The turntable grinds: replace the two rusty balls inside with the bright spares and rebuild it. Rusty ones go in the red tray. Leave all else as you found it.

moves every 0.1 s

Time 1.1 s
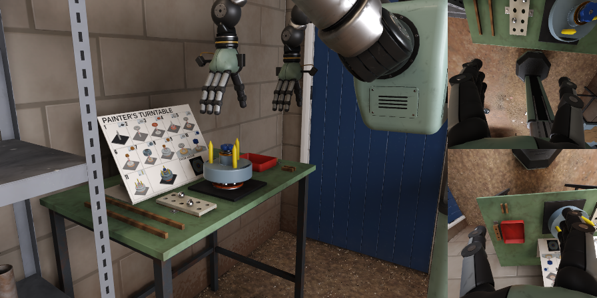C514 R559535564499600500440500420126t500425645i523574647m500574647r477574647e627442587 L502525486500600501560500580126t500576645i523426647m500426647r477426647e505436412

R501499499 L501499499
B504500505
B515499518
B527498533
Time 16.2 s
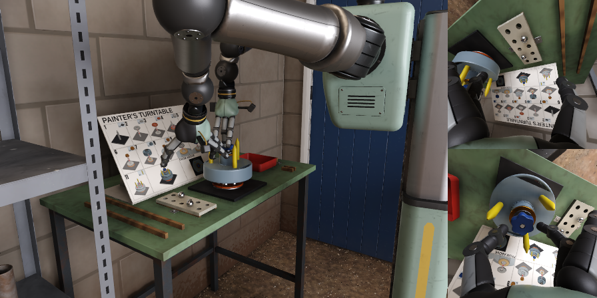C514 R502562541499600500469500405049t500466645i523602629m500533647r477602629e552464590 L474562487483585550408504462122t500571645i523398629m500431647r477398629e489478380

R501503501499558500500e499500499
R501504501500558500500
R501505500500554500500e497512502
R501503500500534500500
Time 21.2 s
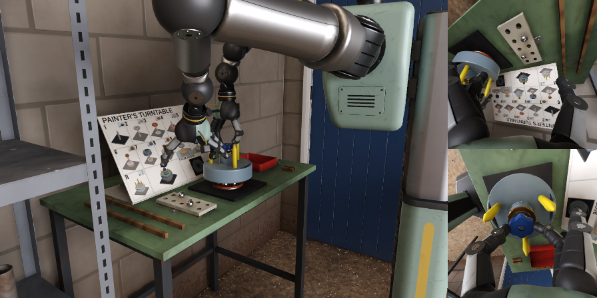C514 R502564542499600500426500568038t500470645i523584643m500526647r477578645e552446578 L474562487483585550408504462122t500571645i523398629m500431647r477398629e489477380

R501493500500525500500t500498500i500502499m500503500r500503499
R501494501500547500500t500495500i500507495m500507500r500510495
R502497501499556500500i500511493m500505500r500516491
R503499501499557500500t500497500i500508494r500515491
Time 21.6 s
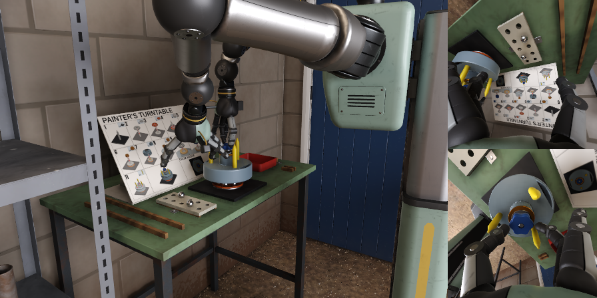C514 R502562542499600499475500597046t500467645i523590640m500531647r477587641e553449582 L474562487483585550408504462122t500571645i523398629m500431647r477398629e489477380

R502500501500558500500i500511491r500513491
R502500500500558499500i500509493r500509493e497512506
R502500499500559500500i500507494r500506495
R502499499500558500500
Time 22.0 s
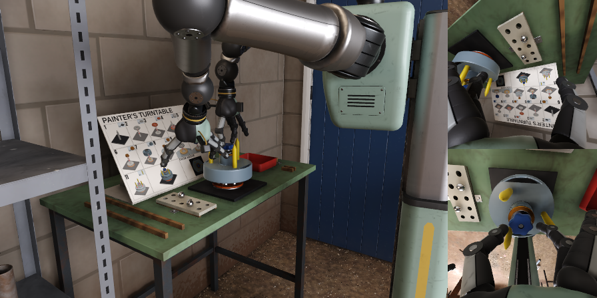C514 R502562542499600499559501581048t500466645i523601631m500532647r477600631e553454586 L474562487483585550408504462122t500571645i523398629m500431647r477398629e489477380

R502500500500558500500r500502498
R501499500500558500500i500501499e498511505
R502500500500558500500r500501499
R502499500500558500500
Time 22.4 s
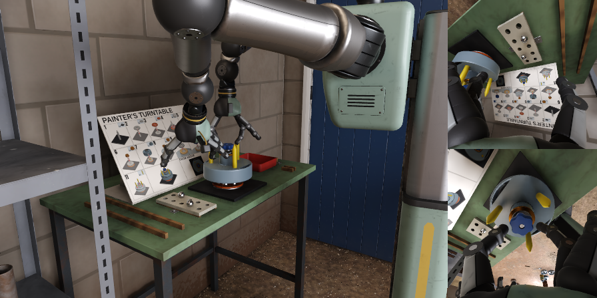C514 R502562542499600500600501507048t500466645i523602630m500532647r477602630e552459589 L474562487483585550408504462122t500571645i523398629m500431647r477398629e489477380

R502500500500558500500e498511504
R501500500500558500500
R501499499500558500500
R501499500499558500500e499501499
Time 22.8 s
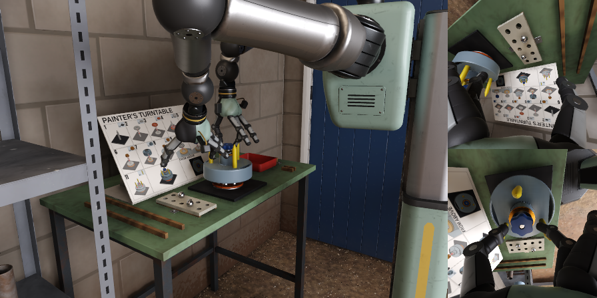C514 R502562542499600500576501435048t500466645i523602630m500532647r477602629e552465591 L474562487483585550408504462122t500571645i523398629m500431647r477398629e489477380

R501499501500558500500e500497498
R501499500500558500500
R501500499499558500500e499500499
R501500501500558500500
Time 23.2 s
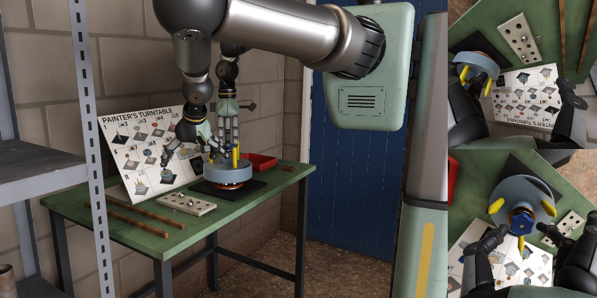C514 R502562541499600499488499401048t500466645i523602630m500532647r477602629e552464590 L474562487483585550408504462122t500571645i523398629m500431647r477398629e489477380

R501501501500558500500e498504500
R501503501499558500500e499501499
R501504501500558500500
R501505500500554500500e497509501
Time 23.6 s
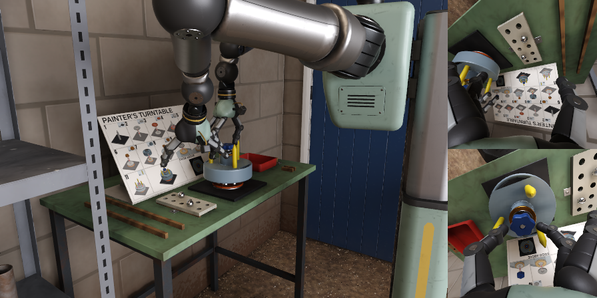C514 R502563542499600500422499437048t500466645i523602630m500532647r477602629e551465591 L474562487483585550408504462122t500571645i523398629m500431647r477398629e489477380

R501503500500533500500
R502500501500512500500
hold
hold
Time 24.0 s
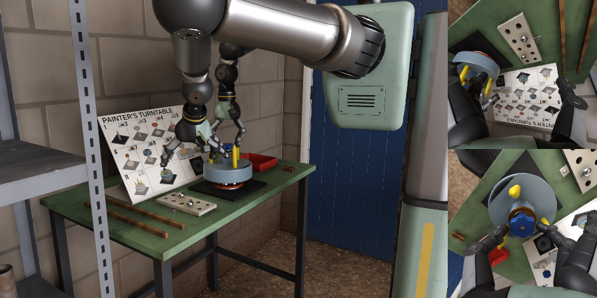C514 R502564542499600500404499473048t500466645i523602630m500532647r477602629e551467591 L474562487483585550408504462122t500571645i523398629m500431647r477398629e489477380

R501500500t500502500m500498500
R501501500t500505500m500495500
hold
R501501500t500505500m500495500
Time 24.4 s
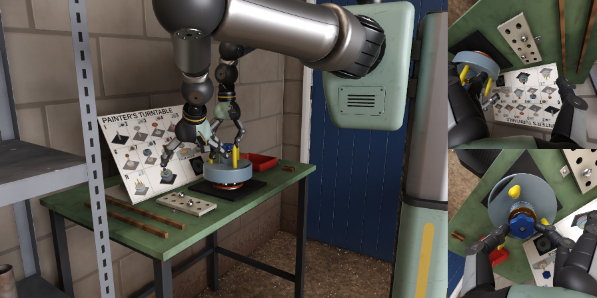C514 R502565542499600500404499473042t500469645i523602630m500528647r477602629e551467591 L474562487483585550408504462122t500571645i523398629m500431647r477398629e489477380

Rt500505500m500495500
R502500500500497500500t500505500m500495500
R502500500500489500500t500505499m500492498
R502500500500479500500t500514496i500496504m500477492r500495504
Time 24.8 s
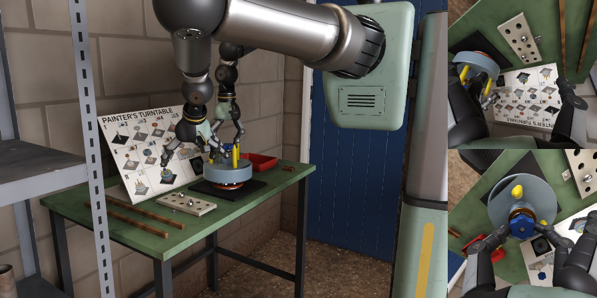C514 R502565542499600500406499466037t500472645i523602630m500526647r477602629e551467591 L474562487483585550408504462122t500571645i523398629m500431647r477398629e489477380

R502500500500464500500t500523491i500494505m500464484r500494505e500493497
R502500500500450500500t500526489i500494505m500462481r500494505
R502499500500445500500t500526489i500494505m500461481r500494505
R502499500499444500500t500526490i500494505r500493505e501488495
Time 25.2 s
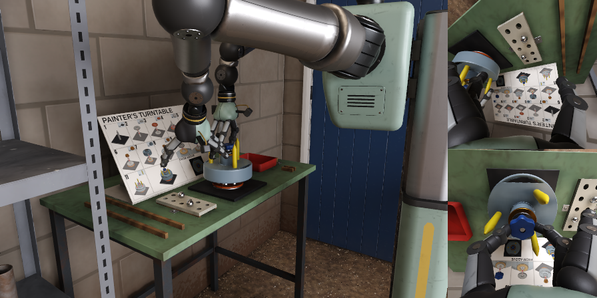C514 R502565541499600500457499410033t500474644i523595635m500525646r477595636e551464589 L474562487483585550408504462122t500571645i523398629m500431647r477398629e489477380

R502499500500444500500i500493505r500493505
R502499500500444501500r500493504
R503499500500443500500r500493504e500489493
R503499500500443500500i500496502r500493504
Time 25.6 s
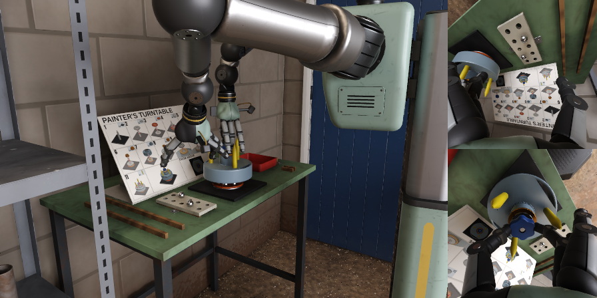C514 R502565541499600499539500408033t500474644i523589640m500525646r477586641e551458587 L474562487483585550408504462122t500571645i523398629m500431647r477398629e489478380

R503499500500443500500i500496502r500493504
R503499501500444500500i500496502r500494503e500488492
R503499501500445501500i500495502
R503499501500444501500
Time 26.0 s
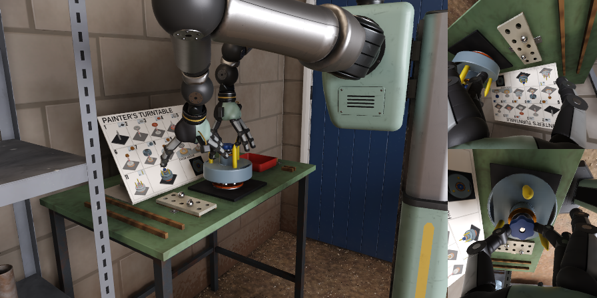C514 R502565541499600499595501467033t500473644i523582643m500525646r477580644e552453584 L474562487483585550408504462122t500571645i523398629m500431647r477398629e489478380

R503499501500444500500i500495502r500498501e499495495
R503499502501443500500i500496502
R502499502500443500500e499499498
R502499502500444500500e499503502
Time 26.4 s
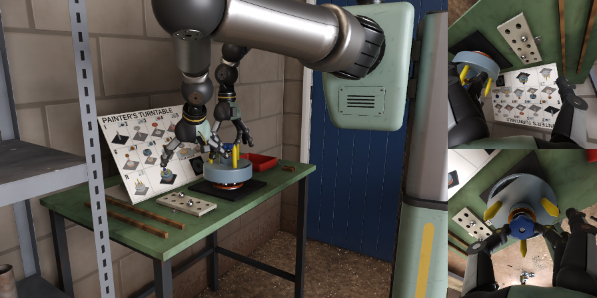C514 R502565541500600499591501541033t500473644i523579645m500524646r477578645e552451582 L474562487483585550408504462122t500571645i523398629m500431647r477398629e489477380

R502499502500445501500e499503502
R502499502500444501500e499502500
R502499502500444500500
R502499502500444500500e499502500
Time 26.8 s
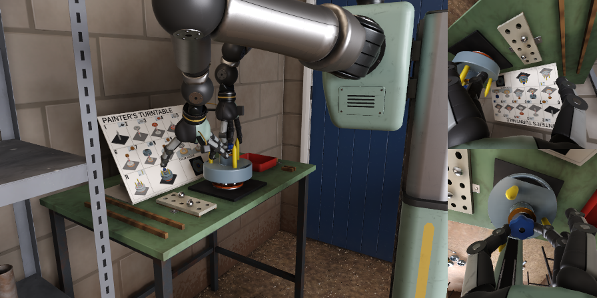C514 R502565542500600499521501598033t500473645i523578645m500524646r477578645e552450581 L474562487483585550408504462122t500571645i523398629m500431647r477398629e489477380

R501499502500444501500
R501499502500444501500
R501499502500445501500
R501499501500448500500
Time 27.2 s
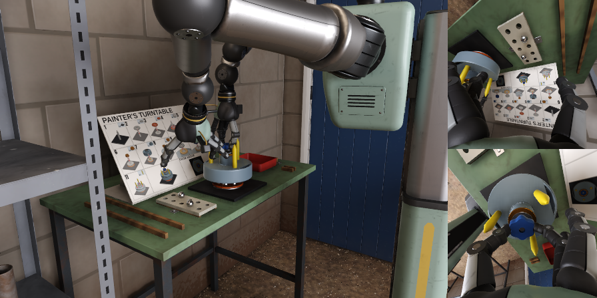C514 R502565542499600499441500581033t500473645i523578645m500524646r477578645e552448580 L474562487483585550408504462122t500571645i523398629m500431647r477398629e489477380

R501499501500467500500
R501499502500488500500
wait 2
Rt500520493m500470488
R502498502t500507498m500489497
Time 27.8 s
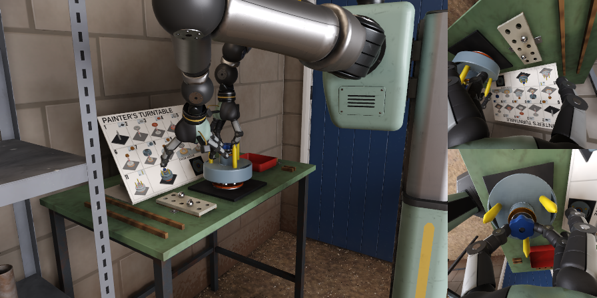C514 R502565542500600499426500567034t500473645i523578645m500524646r477578645e552447578 L474562487483585550408504462122t500571645i523398629m500431647r477398629e489477380

R502496502t500499500m500500501
R501495501m500501500
R501494501
R501493501500505501500t500500499m500500499
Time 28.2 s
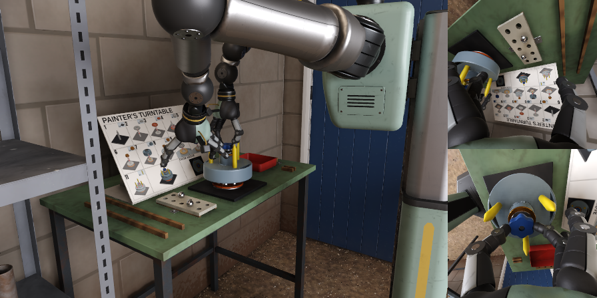C514 R502564542500600499426500568038t500471645i523578645m500526647r477578645e552446578 L474562487483585550408504462122t500571645i523398629m500431647r477398629e489477380

R502493501500525501500t500498499m500502499
R502494500500546500500t500495500i500508496m500506500r500508496
R502497500500556499500i500514492r500514492
R501499501500558500500i500514492r500519488e498512508
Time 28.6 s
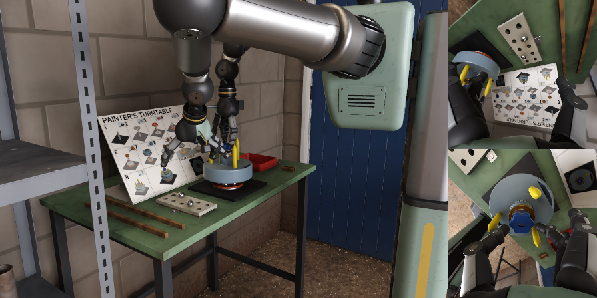C514 R502562542500600500475500597046t500467645i523584642m500531646r477585642e553449582 L474562487483585550408504462122t500571645i523398629m500431647r477398629e489477380

R501500501500558500500t500499500i500513491r500513491
R502500500500558500500i500511492r500511492
R502499500500558500500i500509493
R502499500500558500500r500504496e499511507
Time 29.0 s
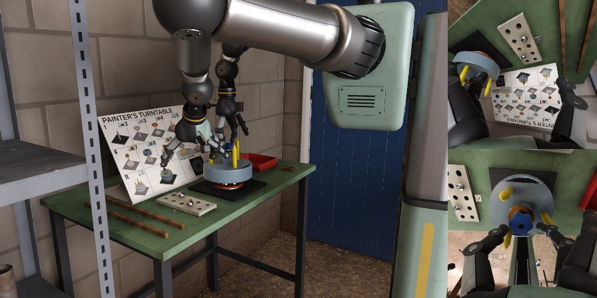C514 R502562542499600500558501581048t500466645i523599632m500532647r477601631e553454586 L474562487483585550408504462122t500571645i523398629m500431647r477398629e489477380

R502500500500558500500i500503497
R502500499500558500500r500501499
R502500499500559500500e498512505
R502499500500558500500r500503498
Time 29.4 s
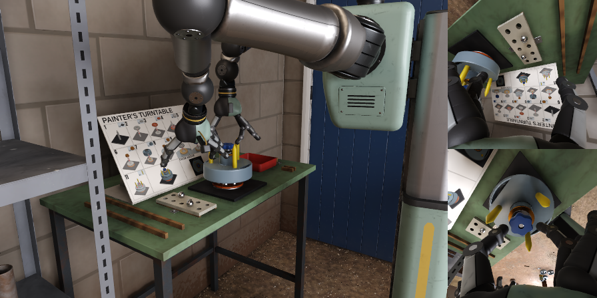C514 R502562542499600500600501507048t500466645i523602629m500532647r477600632e552459588 L474562487483585550408504462122t500571645i523398629m500431647r477398629e489478380

R502499500500558500500r500504497
R501499500500558500500r500502498e498511504
R501500500500559500500
R501500500500558500500r500501499e498503500
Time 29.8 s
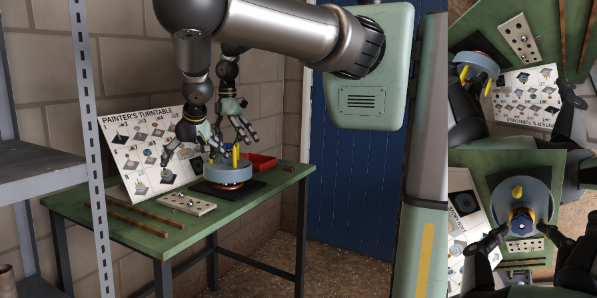C514 R502562542499600500569500428048t500466645i523602629m500532647r477601631e552464591 L474562487483585550408504462122t500571645i523398629m500431647r477398629e489477380

R501500500500558500500e499498498
R501498500500557500500
R501499500500558500500e499500499
R501500501500559500500e499498498
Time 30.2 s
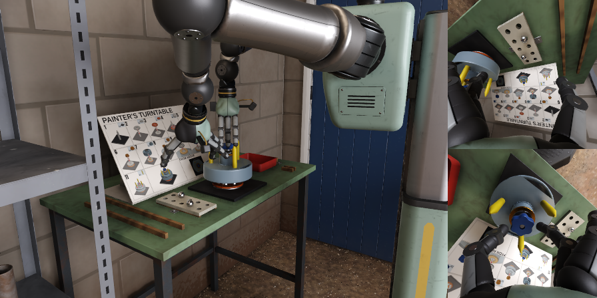C514 R502562541499600500489500401048t500466645i523602629m500532647r477601630e552464590 L474562487483585550408504462122t500571645i523398629m500431647r477398629e489478380

R501501500500558500500e499503501
R501503500499558500500e498502499
R501505501500559500500
R501505501500554500500e498509502
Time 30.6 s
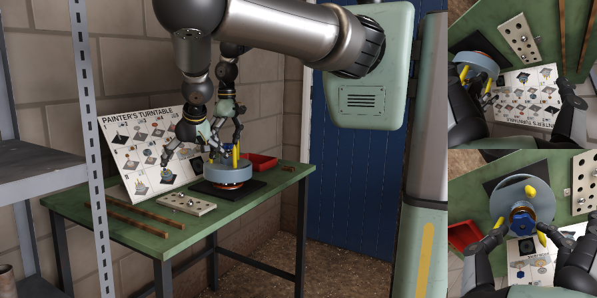C514 R502563542500600500416499445048t500466645i523602629m500532647r477601630e551465590 L474562487483585550408504462122t500571645i523398629m500431647r477398629e489477380

R501503501500533500500
R501500501500511500500
hold
R502499500
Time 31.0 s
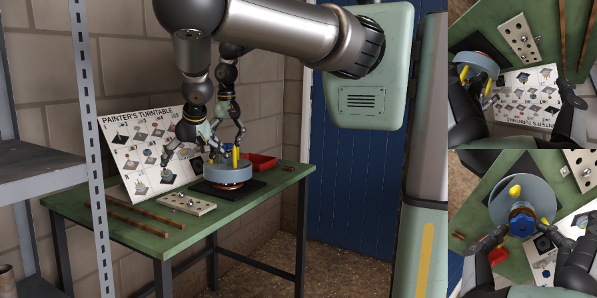C514 R502564542500600500404500472048t500466645i523602629m500532647r477601630e551466591 L474562487483585550408504462122t500571645i523398629m500431647r477398629e489477380

Rt500501500m500498500r500501499
R501500500t500505500m500495500
R501501500
Rt500505500m500495500
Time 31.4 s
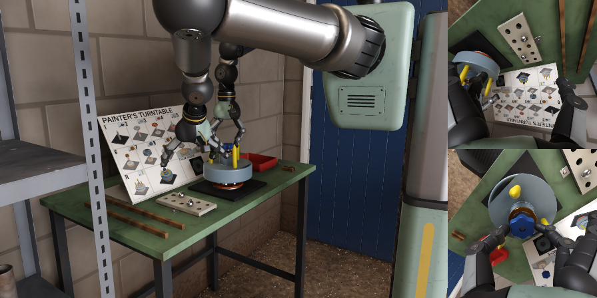C514 R502564542500600500404500472042t500469645i523602629m500529647r477601631e551466591 L474562487483585550408504462122t500571645i523398629m500431647r477398629e489477380

R502501500t500505500m500495500r500502498
Rt500505500m500495500
R502501501500497500500t500504499m500493498
R502500501500489500500t500513496i500498502m500478492r500499500
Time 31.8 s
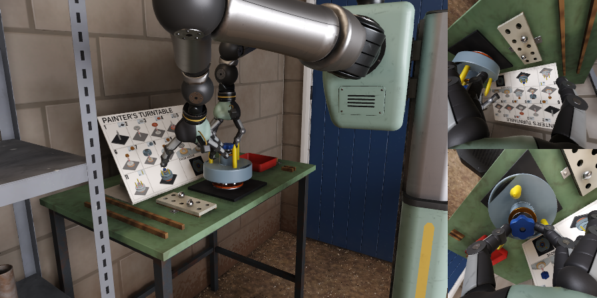C514 R502565542500600500405499468036t500473645i523602629m500526647r477600632e551467591 L474562487483585550408504462122t500571645i523398629m500431647r477398629e489477380

R502500500500479500500t500522491i500496503m500465484r500497503
R502500500500464500500t500525490i500494505m500461481r500494504
R502499500500451501500t500525490i500494505r500494504e500490495
R502499500499445501500i500494505r500494505
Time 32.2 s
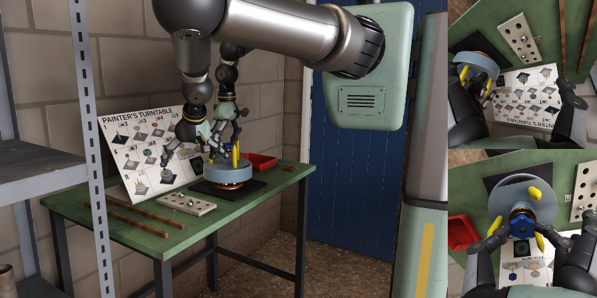C514 R502565542499600500431499428034t500474644i523597633m500525646r477593637e551464590 L474562487483585550408504462122t500571645i523398629m500431647r477398629e489477380

R502499500500443500500i500493505r500493504e500488494
R502499500500444500500i500493504r500493504
R503499500500444500500i500493504r500494504
R503499500500444500500i500493504r500493504e500488492
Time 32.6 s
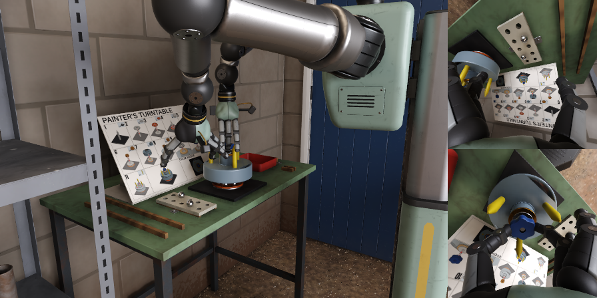C514 R502565542499600499519499402033t500474644i523588639m500525646r477585642e551460588 L474562487483585550408504462122t500571645i523398629m500431647r477398629e489477380

R503499500500443500500
R503499500500444500500i500495503r500498501
R503499501500444500500i500495503r500499500e500488492
R503499501500443500500
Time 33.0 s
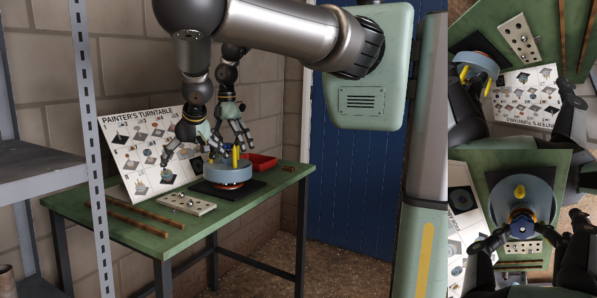C514 R502565541500600499586500449033t500474644i523582643m500525646r477581644e552454584 L474562487483585550408504462122t500571645i523398629m500431647r477398629e489478380

R503499501500444500500i500495503r500498501
R503499501500444501500r500497501e500495496
R503499502500444501500
R503499502500444500500e499502501
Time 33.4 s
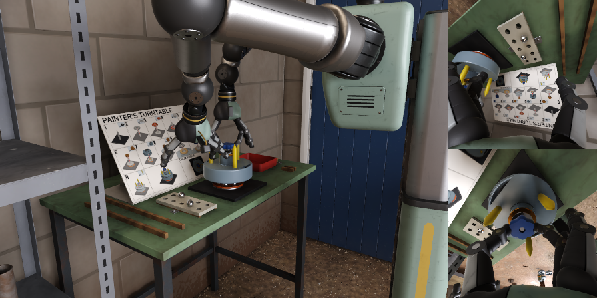C514 R502565541499600499595501531033t500473644i523578645m500524646r477577645e552450582 L474562487483585550408504462122t500571645i523398629m500431647r477398629e489477380

R503499502500444500500
R502499502500445500500e499501500
R502499502501444501500e499502501
R502499502500443501500
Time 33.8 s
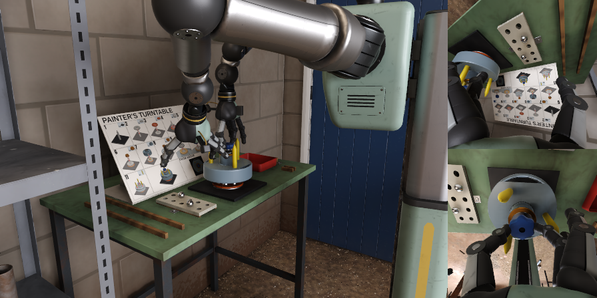C514 R502565541499600499540501592033t500473644i523578645m500524646r477577645e552451582 L474562487483585550408504462122t500571645i523398629m500431647r477398629e489477380

R502499502500444500500e499502500
R502499502500445500500
R501499502500444500500
R501499502500443501500
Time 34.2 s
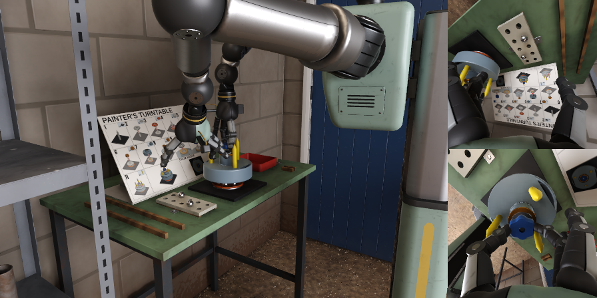C514 R502565542500600499468501595033t500473644i523578645m500524646r477577645e552449580 L474562487483585550408504462122t500571645i523398629m500431647r477398629e489477380

R501499502500448501500
R501499502500468500500
R501499502500489500500
hold
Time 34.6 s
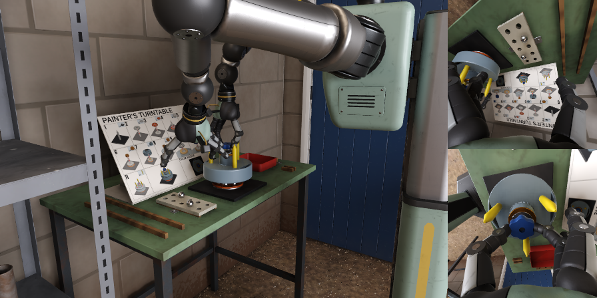C514 R502565542500600499426500568033t500473644i523578645m500524646r477577645e552446578 L474562487483585550408504462122t500571645i523398629m500431647r477398629e489477380

hold
Rt500520493m500471488
R502498501t500507498m500489497
R502496502t500499500m500500501
R501495502m500500499
R501494501t500499500m500500499
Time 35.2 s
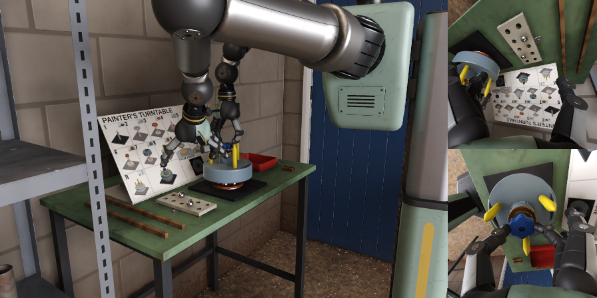C514 R502564542500600499426500568038t500471644i523578645m500526647r477577645e552446578 L474562487483585550408504462122t500571645i523398629m500431647r477398629e489477380

R501493501500504500500
R501493501500524500500t500498500m500502500
R501494500500547500500t500495500i500508496m500506501r500508496
R502497500500556500500i500514492r500516491e500510509
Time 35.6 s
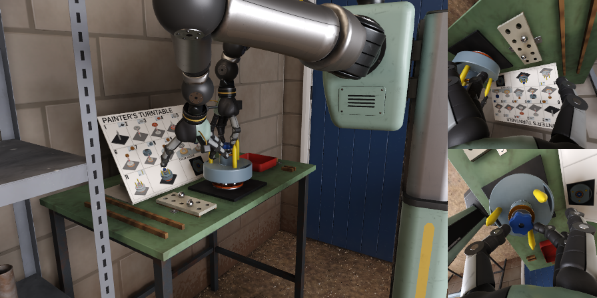C514 R502561542499600499455500589042t500469644i523579645m500528646r477579644e553447580 L474562487483585550408504462122t500571645i523398629m500431647r477398629e489477380

R502499501500557500500t500497500i500517489r500517490
R502500501500558500500i500513491r500516490
R502500500500558500500i500511492
R502500500500559500500r500507495e498512507
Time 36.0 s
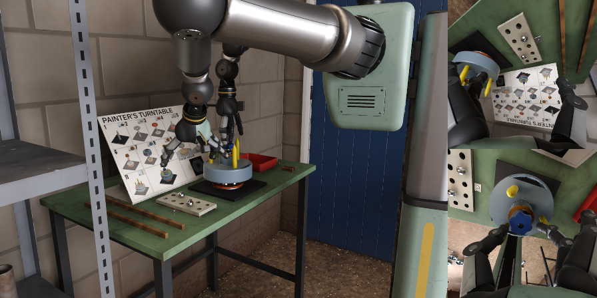C514 R502561542499600499539501592048t500466644i523597634m500532647r477599633e553452585 L474562487483585550408504462122t500571645i523398629m500431647r477398629e489478380

R502499500500558500500i500505496
R501499499500558500500i500503497r500502498
R502500499500558500500e498512506
R502500500500557500500r500503498
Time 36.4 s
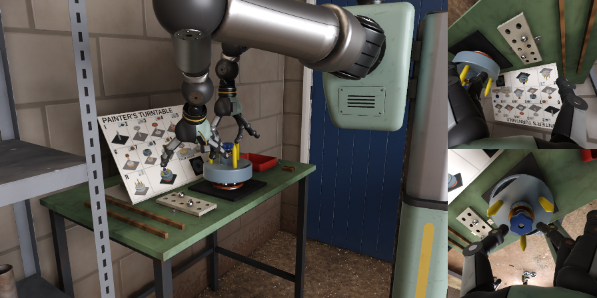C514 R502561542499600499596501529048t500466644i523602630m500532647r477600631e553457588 L474562487483585550408504462122t500571645i523398629m500431647r477398629e489478380

R502499500500558500500
R501499500500558500500r500502498e498511504
R501499500500558500500
R501500500500558500500
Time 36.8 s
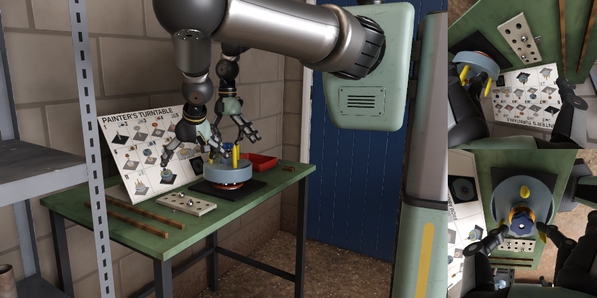C514 R502561542499600500583501445048t500466644i523602629m500532647r477603629e552462590 L474562487483585550408504462122t500571645i523398629m500431647r477398629e489478380

R501500500500558500500e498504500
R501500500500558500500e499497498
R501499500500558500500
R501499500499558500500e499501499
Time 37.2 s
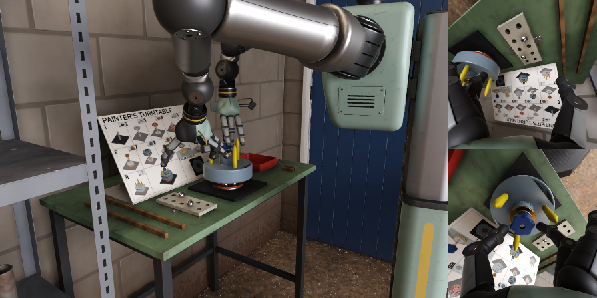C514 R502561541499600500511500401048t500466644i523602629m500532647r477603629e552464590 L474562487483585550408504462122t500571645i523398629m500431647r477398629e489478380

R501500501499558500500e499498498
R501501501500559500500
R501503500500558500500e498503499
R501504501500558500500e498501498
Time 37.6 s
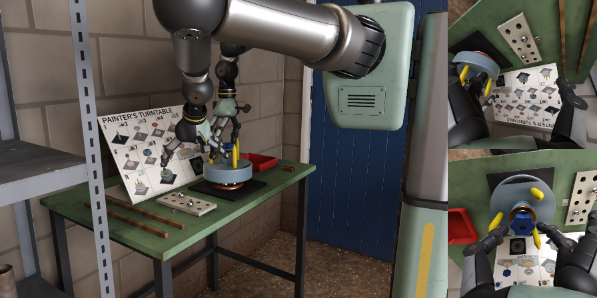C514 R502562542499600500430499428048t500466644i523602629m500532647r477603629e552464590 L474562487483585550408504462122t500571645i523398629m500431647r477398629e489478380

R501504500500553500500e498507501
R502503500500534500500e498508502
hold
hold
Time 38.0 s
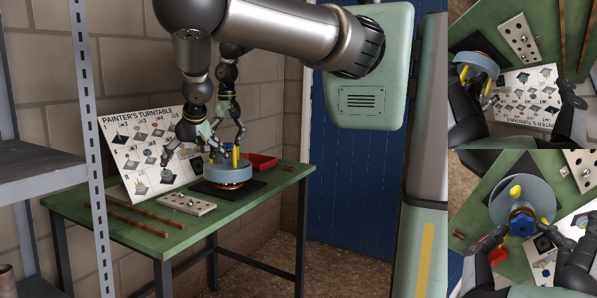C514 R502564542499600500404499472048t500466644i523602629m500532647r477603629e551466591 L474562487483585550408504462122t500571645i523398629m500431647r477398629e489477380

hold
R501500500t500503501m500496500
R501501500t500504501m500495500
Rt500505500m500495500
R502501501t500505500m500495500
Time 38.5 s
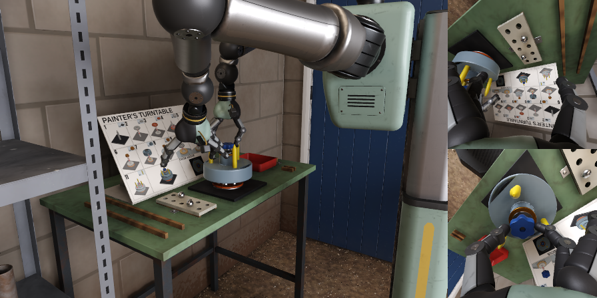C514 R502564542499600500404499472041t500470645i523602629m500528647r477603629e551466591 L474562487483585550408504462122t500571645i523398629m500431647r477398629e489477380

Rt500505500m500495500
R502500500500497500500t500505500m500499500
R501500500500489500500t500504499m500492498r500499501
R501500500499479500500t500514496i500499502m500477492r500495504
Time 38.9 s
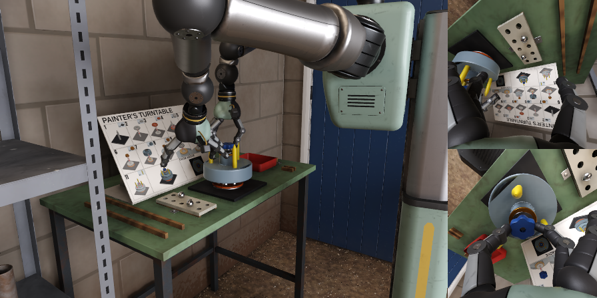C514 R502564542499600500406499465037t500473645i523602629m500527647r477603629e551466591 L474562487483585550408504462122t500571645i523398629m500431647r477398629e489477380

R501500500499464500500t500523491i500496503m500464484r500494505e500493497
R502500500500451501500t500526489i500494505m500461481r500494505
R502499500500445501500t500526489i500494505m500461481r500494505
R502499500500444500500i500494505r500494505e500489494
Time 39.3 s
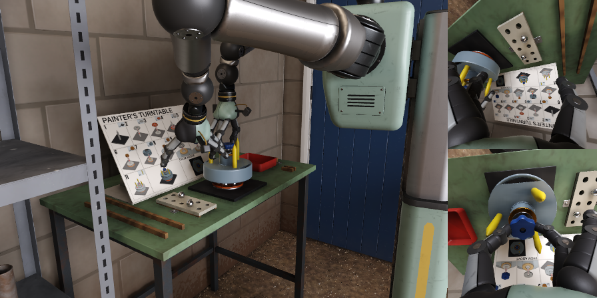C514 R502565542499600499448499414033t500474644i523597633m500525646r477596635e551463589 L474562487483585550408504462122t500571645i523398629m500431647r477398629e489477380

R502499500500444500500i500493505r500493505
R503499500500444500500i500493504r500493504
R503499500500444500500i500493504e500488492
R503499500500443500500i500493504r500495503
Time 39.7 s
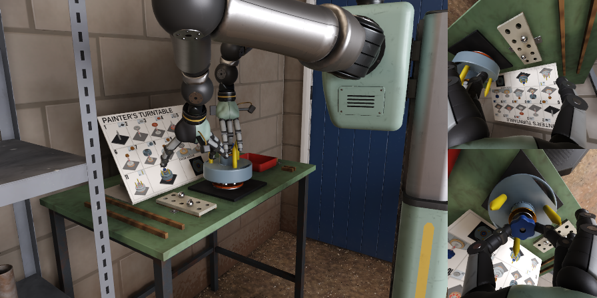C514 R502565542500600499530499405033t500474644i523589639m500525646r477587640e552457586 L474562487483585550408504462122t500571645i523398629m500431647r477398629e489478380

R503499500500444501500i500494504r500493504
R503499500500444501500i500494503r500493504e500488492
R504499501500444500500i500494503r500496502
R504499501501444500500i500494503r500497501
